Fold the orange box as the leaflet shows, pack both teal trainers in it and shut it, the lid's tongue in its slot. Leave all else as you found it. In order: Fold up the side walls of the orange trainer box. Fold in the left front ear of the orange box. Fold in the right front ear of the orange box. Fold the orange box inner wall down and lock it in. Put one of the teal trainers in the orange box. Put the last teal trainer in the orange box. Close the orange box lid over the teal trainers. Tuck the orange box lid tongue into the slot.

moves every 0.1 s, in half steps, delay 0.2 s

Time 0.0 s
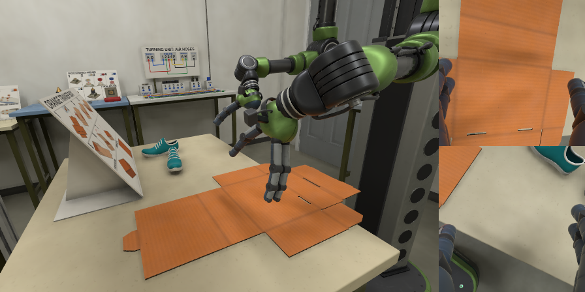C520 R511553438450579465421475555126t500425646i512574647m488574647e607492492 L514553353460591507457474586126t500575645i512426647m488426647e617491377

R502498501 L502498501
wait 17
R502500501500504498500t500501500i500499500m500499500 L502500501498502500500t500499500i500501500m500501500
R506504507494526491500t500509500i500491500m500491500 L507502511494514501500t500491500i500509500m500509500
R509508512490552484500t500512500i500488500m500488500 L512506524490526502500t500488500i500512500m500512500
R514514515484570477500t500511499i500489499m500489499 L514510531488536503500t500489500i500511500m500511500
R516518514480574472500t500510499i500490499m500490499 L515516535487540505500t500489500i500511500m500511500
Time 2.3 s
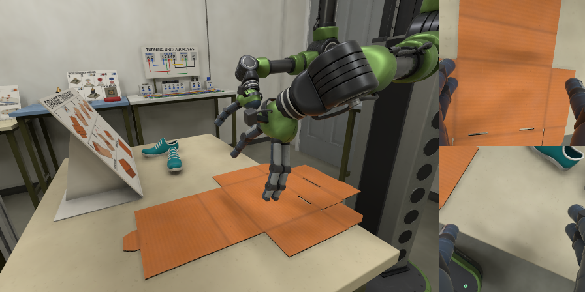C520 R511553438450580467425478562120t500431646i512567647m488567647e607492492 L514553354460591507461475589120t500569646i512432647m488432647e618491377

R520520513478574471500t500511500i500489500m500489500 L513520536487542505500t500489500i500511500m500511500
R521520509476574469500t500512500i500488500m500488500 L513522536489542505500t500489500i500511500m500511500
R523520509473572468500t500512500i500488499m500488499 L513522536491542504500t500489500i500511500m500511500
R522520507474566470500t500512495i500488494m500488494 L512520532493540504500t500489496i500511495m500511495
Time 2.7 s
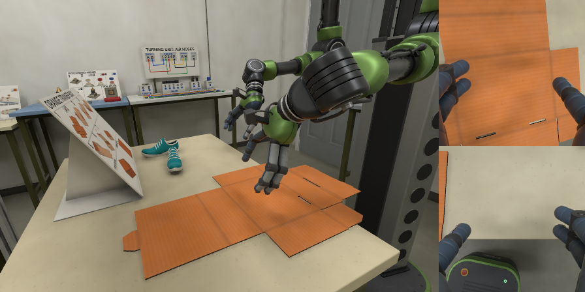C520 R514556441452585480456497590091t500445645i512553647m488553647e613492494 L517556360459591510483482597092t500555646i512446647m488446647e617491378

R516514504482546480500t500512489i500487488m500487488 L510514522497528503500t500489492i500511491m500511491
R511506501t500513485i500487486m500487486 Lt500487485i500513485m500513485
R504500501t500505498i500499500m500499500 Lt500491492i500505496m500505496
Rt500508498i500496499m500496499 L500498502t500493498i500504499m500504499
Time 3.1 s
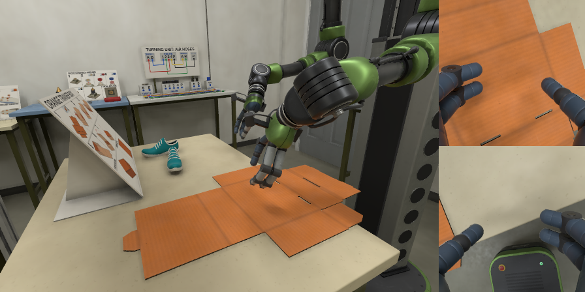C520 R517560442460590484491514599057t500461638i512536638m488536638e617491496 L519560365459590515504485599062t500540640i512462640m488462640e616491377

Rt500501498i500501499m500501499 Lt500497496i500503496m500503496
Rt500506496i500494496m500494496 Lt500496498i500504497m500504497
Rt500510494i500492496m500492496 Lt500502496i500499496m500499496
Rt500499497i500500496m500500496 Lt500500499i500500499m500500499
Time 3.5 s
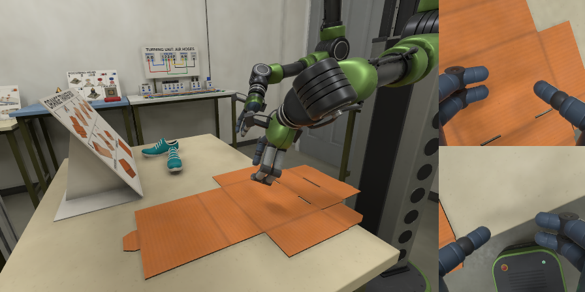C520 R517560442460590484492514599047t500468633i512532635m488532635e618491496 L519560365460590516505485599045t500531632i512469634m488469634e615491377

R502498501i500502498m500502498 L502498501t500494497i500505498m500505498
Rt500494500 Lt500500499i500500499m500500499
Ri500501500m500501500 Li500500499m500500499
Lt500503500
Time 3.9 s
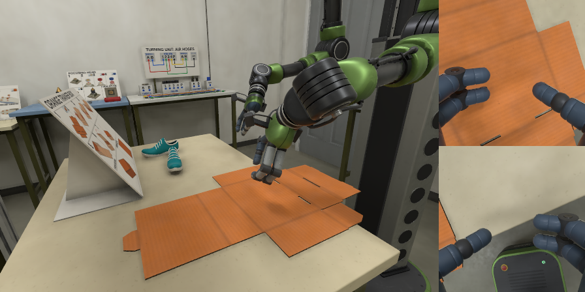C520 R517560442460590484492514599043t500469629i512530631m488530631e618491496 L519560365460590516505485599040t500529630i512471631m488471631e615491377

L502498500
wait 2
B501499504
B504497515
B509494531
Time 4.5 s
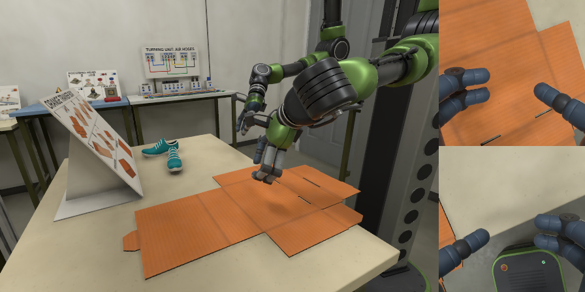C520 R518559442460590484492514599045t500468629i512530631m488530631e618491496 L519560365460590516505485599044t500531629i512470631m488470631e615491377

B513491546
B516489558
L499500502 B518487566
B520487570
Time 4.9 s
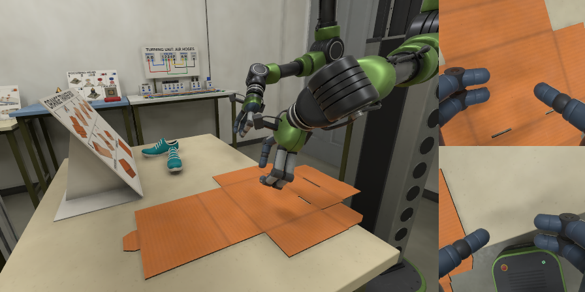C520 R515559433461590481484514598045t500468629i512530631m488530631e609491496 L522559357458590512497485599044t500531629i512470631m488470631e617491377

B519487569
B517488563
R504498501 B515490553
B511492541
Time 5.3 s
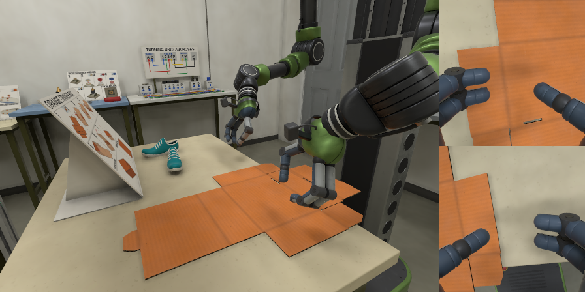C520 R509560412466590473465514592045t500468629i512530631m488530631e590491493 L532559339457590503477485596044t500531629i512470631m488470631e621491378

B507495525
hold
hold
hold
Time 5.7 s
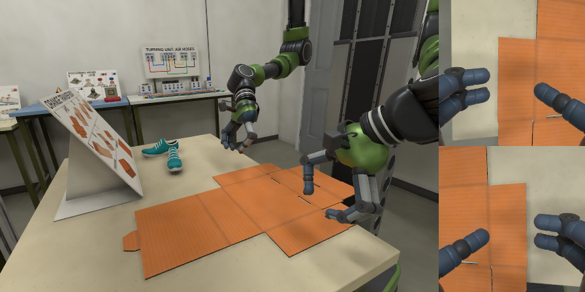C520 R508560399470590469453514587045t500468629i512530631m488530631e578491489 L540560329457590498465485592044t500531629i512470631m488470631e624491379

hold
hold
R498518499505500486500 L494518501507500488500
R496534499510500475500 L493534504512502476500
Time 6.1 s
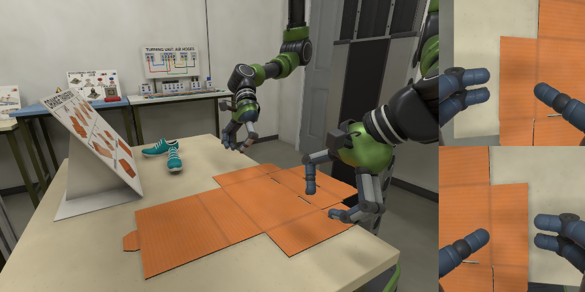C520 R508559399470590469453514587045t500468629i512530631m488530631e578491489 L540559329457590498465485592044t500531629i512470631m488470631e624491379

R495546497512500466500 L489546505519502468500
R493550496513500464500 L489550505520502466500
R495550495513500462500 L489550505520502464500
R495550497513500464500 L491550506518502466500
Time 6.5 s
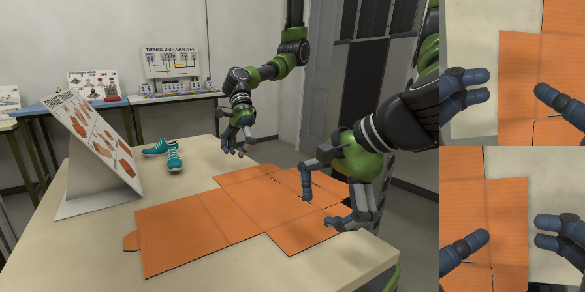C520 R508564399480594473455516588045t500468629i512530631m488530631e573492484 L539564330466594504464484592044t500531629i512470631m488470631e619490374

R498542499511500470500 L493542506514502474500
R500536498507500480500 L496536507508500483500
R501528498 L500528506
R504524499 L501522506
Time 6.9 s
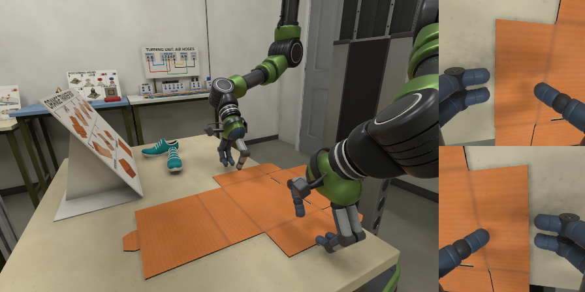C520 R507573398501598480458519589045t500468629i512530631m488530631e563492476 L537573331486598514461481590044t500531629i512470631m488470631e607484363

hold
R502508501 Lm500499501
Rm500501501 L501506504i500499500
L501506504502500500500m500498501
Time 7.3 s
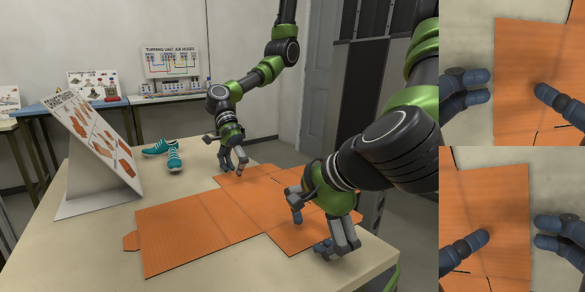C520 R507577397505598481459519589044t500468629i512530630m488530630e560492473 L537577331489598515460481590044t500531629i512470630m488471630e603482360

Ri500501501m500502502 Lm500498502
Ri500502501 Li500498501
Rm500503502 Lm500497503
R503504497 L500504508
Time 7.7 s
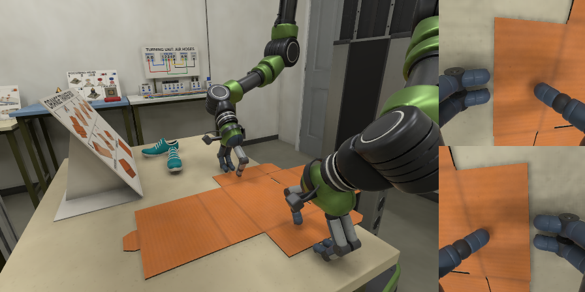C520 R507577397505598482459518589044t500468629i512530630m488529629e559492473 L537577331490598515460482590044t500531629i512470630m488471629e603482360

R508500490m500503503 L497500513i500498502
R511500485m500503503 L495500520m500497503
R510500483i500501501 L493502522m500498503
R509502485i500501501 L495502520
R507502488 L496504516
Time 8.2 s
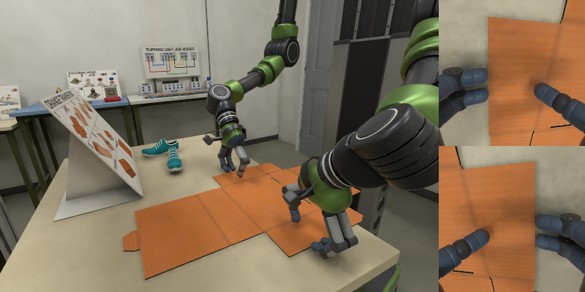C520 R508577396505598482459518589046t500468629i512531631m488531630e559492472 L536577333490598515460482590046t500531629i512468631m488468630e603482361

R506502490i500497500m500498502 L497502513i500503500m500502502
R504498493498500500500m500496502 L499500511i500505499m500504501
R505496495502500501500i500494499m500494501 L499498511498500499500i500506499m500505501
R505494495510500506500i500493499m500493501 L499496511491500496500i500508498m500507500
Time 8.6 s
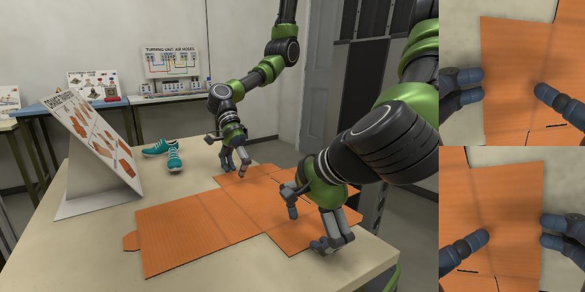C520 R509576395505598482459518590051t500468629i512536632m488536631e559491472 L536576334490598515460482590050t500531629i512464632m488464632e603483362

R505494495517500508500i500491499m500492500 L499494511484500494500i500509498m500508499
R505492495519500510500i500490498m500490499 L499492511482500492500i500510497m500509499
R502488493517500510500i500489497m500490498 L499490513482500492500i500511497m500510498
R504486493515500509500i500489496m500489497 L499488513484500494500i500512496m500511497
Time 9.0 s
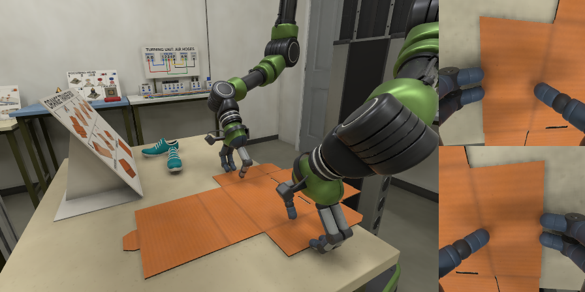C520 R509576394502599489459510591051t500468629i512536633m488536633e560492472 L536576334493599509459489591050t500531629i512464632m488464633e605485365

R503482489513500509500i500488496m500488496 L499484513484500494500i500512496m500512497
R505476486514500507500i500487495 L495480514484500494500i500513495m500512496
R506470482510500506500i500487495m500487495 L494474518i500513495m500513496
R509466479500500502500i500486495m500487495 L491470523498500499500i500514495m500513496
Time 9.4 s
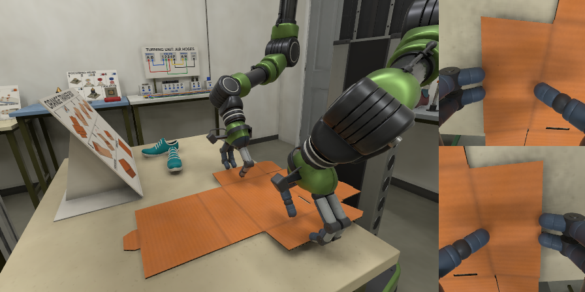C520 R509574394497600499459499591050t500468629i512535632m488535633e560491471 L536574334497600498459500591049t500531629i512465632m488465632e607486369

R511466477494500500500i500486495m500486495 L492468525505500503500i500514495m500514495
R512468476491500498500i500485495m500486495 L492472527507500504500i500515495m500514495
R509470485491500496500i500485495m500485495 L497474519509500504500m500514495
R502468500491500496500i500486495 L503472503511500503500i500513496m500514496
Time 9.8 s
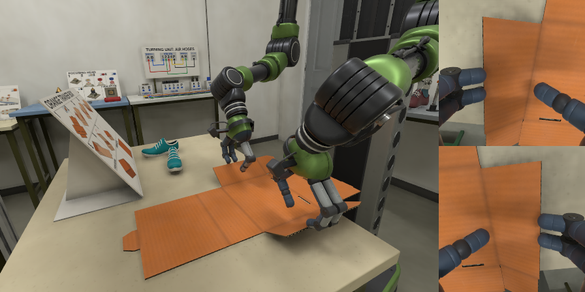C520 R510569392496600501459497591048t500468629i512533631m488534631e560491471 L535568336498600496459503591047t500531629i512467631m488467631e609487372

R493480520490500494500m500488497 L512482482514500505500i500511497
R480496542488500495500i500500501m500500501 L520498458512500505500i500500501m500501501
R481508548i500508504m500508503 L524508457510500506500i500492503m500492503
R488510534493500498500i500510504m500509503 L518508473i500490503m500491503
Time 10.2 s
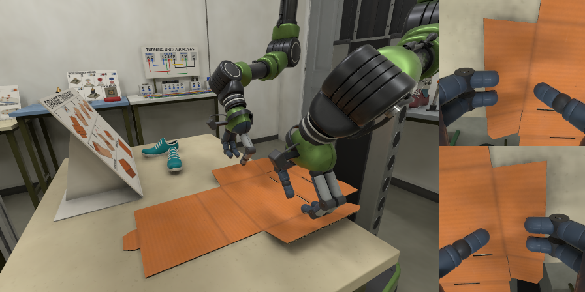C520 R509564393498600496459503591035t500468629i512520626m488520627e561492472 L535564336496600502459497591034t500531629i512480627m488480627e610488372

Li500493502m500493502
Rm500503501 L501500498
hold
hold
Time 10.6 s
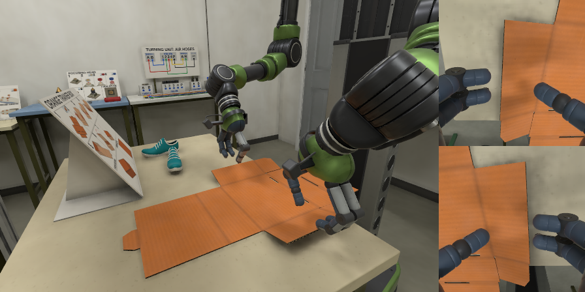C520 R507566398500600492459507591044t500468629i512529630m488529630e563492475 L537566331494600505459493591044t500531629i512471630m488471630e609487368

R496524507493498498500m500501500 L503524503505500503500
R495548512486498495500 L503548505512500505500
R496558509483498492500 L502558510517500508500
R500550498484500494500 L499550511517500508500
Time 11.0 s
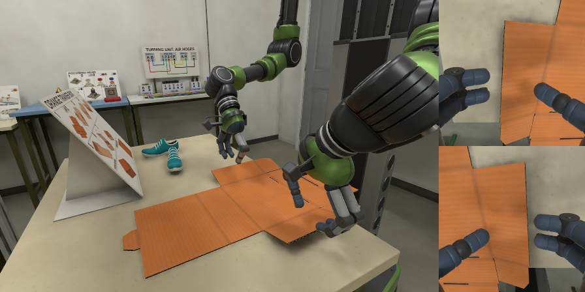C520 R507568398501600490458509590045t500468629i512530630m488530631e562492475 L537568331493600507459491591044t500531629i512470630m488470630e609486368

R505534486493500498500 L494534518507500502500
R512522481505500503500 L491522523495500497500
R516512473517500508500 L489510530482500492500
R518504473526500512500 L488504532472498489500
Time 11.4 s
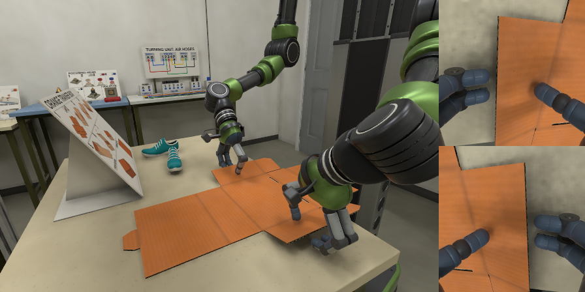C520 R507576398504599483458517589045t500468629i512530630m488531631e560492473 L537576333490599514459483590044t500531629i512470630m488470630e605484363

R515496471533500516500 L488496534465498484500
R515492471536502520500 L486492533463498485500
R515488469529502525500 L485488531461498493500
R514486467516504531500 L485488531467498507500
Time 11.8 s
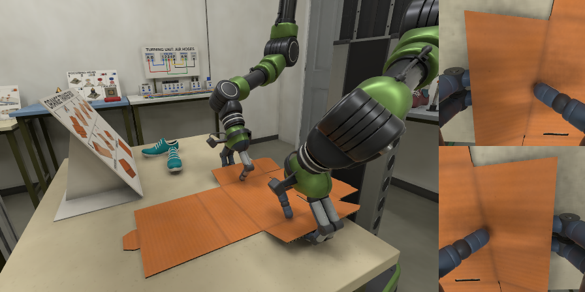C520 R509577393497600499458500591045t500469629i512530631m488531631e559491470 L535577338498600498458501591044t500531629i512470630m488470630e607486370

R516484467495500530500 L486484535479500522500t500501501
R518478466475498525500 L487480536496502534500i500502500
R521472468462494514500m500498500 L487472538512506538500
R519466470456492505500i500496499m500497500 L488466534523508540500i500504500m500502500
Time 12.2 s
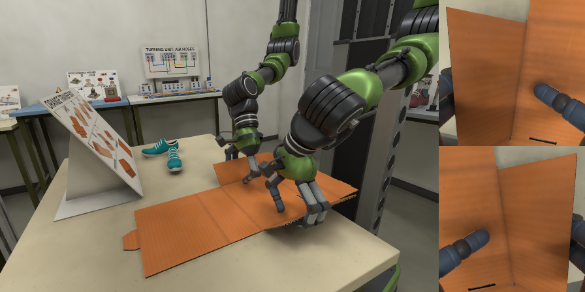C520 R511575388481598507460486591047t500468629i512533631m488532631e560491468 L532575343493598481457514589047t500531630i512467631m488468631e613489378

R518462473455490501500i500495499 L490464532528510536500i500505499
R516464475454488497500i500493498 L490464532532512535500i500507498m500503499
R515468478453486495500i500492498m500495499 L493468529533514533500i500508498m500505499
R512474482459488494500i500491498 L493474522532514527500i500509498m500506499
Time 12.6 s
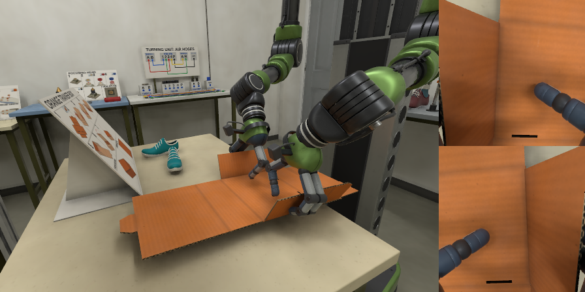C520 R514570383477596482456506590049t500468629i512535632m488534632e565492475 L530570348472596494460494591049t500532630i512465632m488466631e620491382

R503490495483498504500m500493498 L500492508508504514500i500509498
R496506509510508516500i500491498m500492498 L504510493480492501500m500508498
R490518517532516527500m500491498 L509522485459482492500i500509497
R489522523540522533500m500493498 L511524479450478490500m500507498
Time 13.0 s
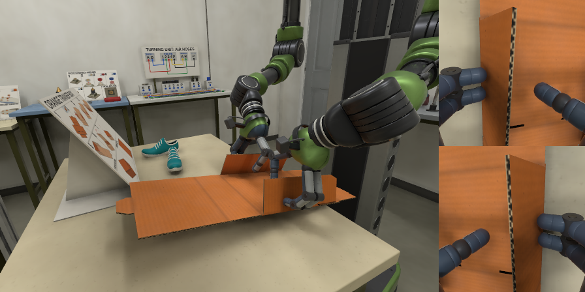C520 R515567380479591465452522585048t500468629i512533631m488534631e568492480 L529566351460591507466478592048t500532630i512467631m488466632e621491381

R488522524542524535500m500495498 L511522477446478489500
R487522522540522533500m500497499 L511522477448480491500
R489522513529516524500i500498499m500499500 L507514480468488496500i500502499m500501500
R496524507i500499499m500503501 L506506484492498502500m500497501
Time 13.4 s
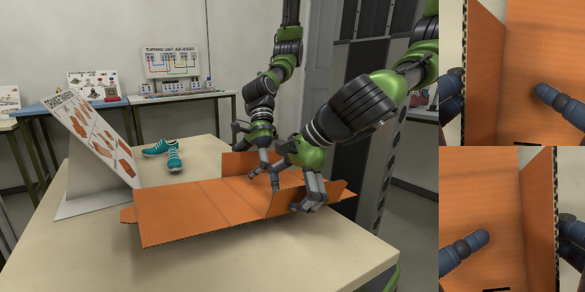C520 R513571385460591490461493592041t500468629i512527630m488526629e568492479 L531571346466591476455507589041t500532630i512473629m488473629e627492386

R499526502i500500499m500504501 L505500486510506506500i500499500m500496501
R500526502i500501500m500504501 L503498489517508508500
R500518502500500502500i500501500 L502498493512506507500i500498501
Ri500502500 L501498496
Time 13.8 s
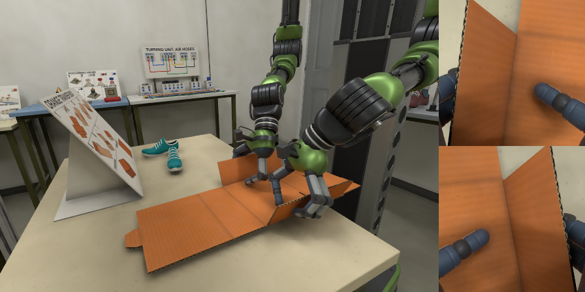C520 R512575386453588501467482593042t500469629i512527630m488529630e566492476 L532572343466589471454511588043t500532630i512473630m488471630e628492387

Rt500498502i500502500 Li500499500
Li500499500
Rt500497503i500501501 Li500499500
Ri500501501 Li500499500
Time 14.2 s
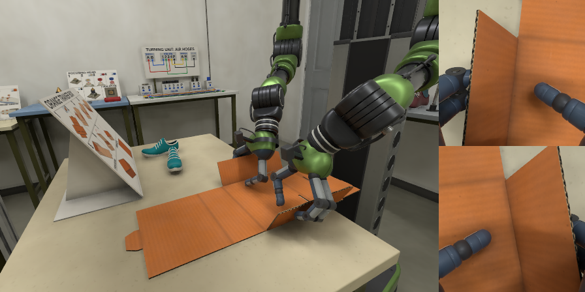C520 R512576386452588500467482593043t500470628i512529630m488531630e566492475 L532572342463590475455506589044t500532630i512471630m488470630e627492386

Rt500496503
Rt500495503
Rm500499501 L500498502
Rt500494503 L512498505502502500500
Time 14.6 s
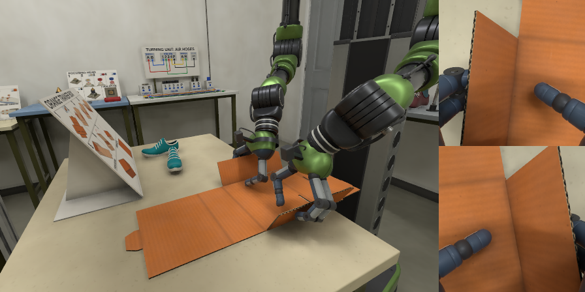C520 R512576386453588500467482593043t500471628i512530631m488531630e566492475 L532572342463590475455506589045t500532630i512470630m488470630e627492386

L543500514508504500500
L576502522516508498500
Rt500493504 L596502529518510499500
L602502534518512497500
Rt500493504 L601504540516512498500
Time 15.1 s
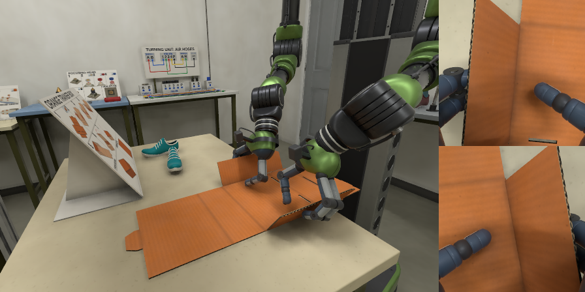C520 R512576386453588500467482593043t500470629i512530631m488531631e566492475 L537572344463591480457503590045t500532630i512469630m488470630e630492388

Rm500499499 L602506542514514497500
Rt500492503 L600508542512516497500
Rm500499499 L586508546512512497500
L544502557511502495500
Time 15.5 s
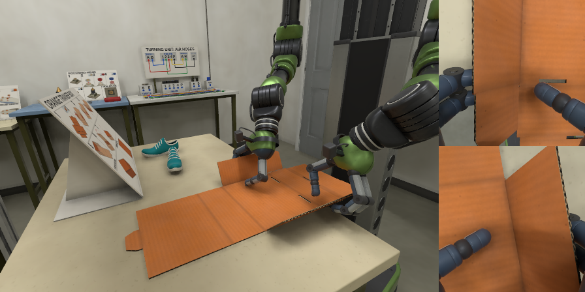C520 R512575386453588500467483593043t500470629i512530631m488531631e566492475 L555573350463593491464494593045t500532630i512469630m488470630e639492396

Rt500491504 L502496564513488493500
L470488559513476493500
L457484548514468492500
L449478536517462494500i500501500
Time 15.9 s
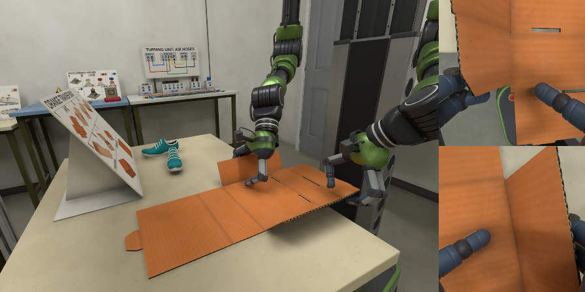C520 R512575386452588500467483593043t500470629i512530631m488530630e566492475 L565574359465594499466489593045t500532630i512469630m488470630e644491402

L444476525517460496500
Rt500491504m500500501 L437476512517460496500
L432480501517460494500i500502500
Rt500490503 L431484489515462496500
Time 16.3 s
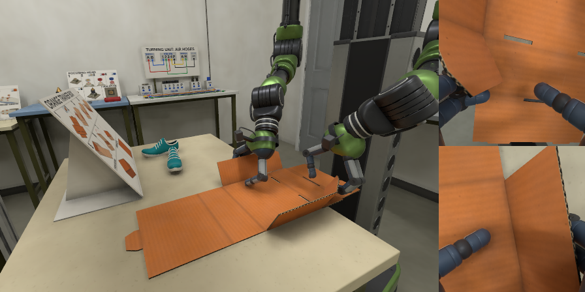C520 R512575386452588499467483593044t500469629i512530631m488530630e566492475 L557570366470595500447483583045t500532630i512468631m488470630e647490401

L440490484512466497500
Rm500501500 L461494485508478500500i500502500
Rt500490503 Li500502500
L495500497
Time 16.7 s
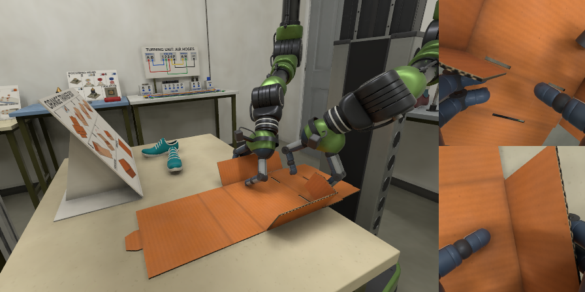C520 R512575386452588499467483593044t500469629i512530631m488530631e566492475 L546568366473596502429478567045t500532630i512469631m488470630e643491397

hold
Rt500490503m500499499
hold
Rt500489504
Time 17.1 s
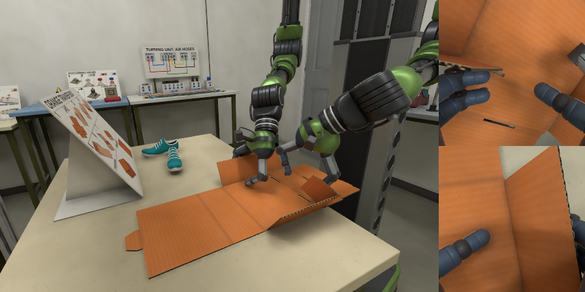C520 R512575386452588499467483593045t500469629i512530631m488531631e566492475 L544567365472596503426477563044t500532630i512470631m488470630e642492396

hold
L500502498
hold
hold
hold
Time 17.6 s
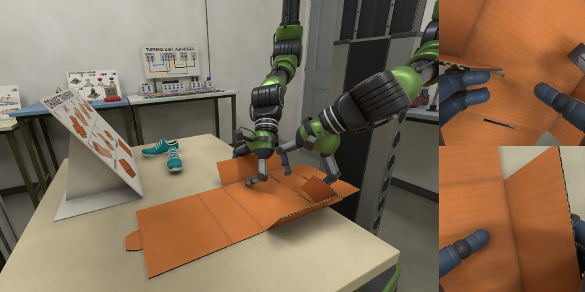C520 R512575386452588499467483593045t500469629i512530631m488530630e566492475 L544567365472596503426477563044t500532630i512470631m488470630e642492396

L512468499t500505505i500494505m500494505
L519438495498504499500t500513515i500482517m500486516
Rm500500501 L513432472490514492500t500518514i500479516m500485514
L498448443484526487500i500484510
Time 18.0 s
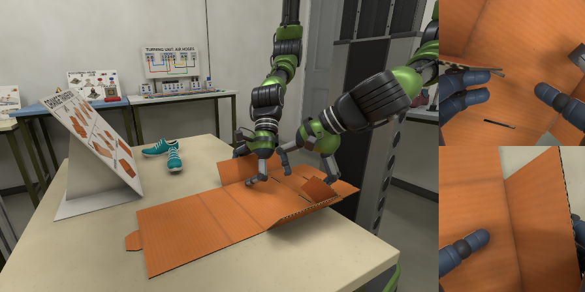C520 R512575386452588499467483593045t500469629i512530631m488530630e566492475 L544566365472596503426477563047t500533631i512469632m488469632e642492396

R501514504 L480470416479536483500t500508503i500486504m500492503
L469482403479540481500i500490501
L464490400476542479500i500494500
L460494403479540481500i500501499
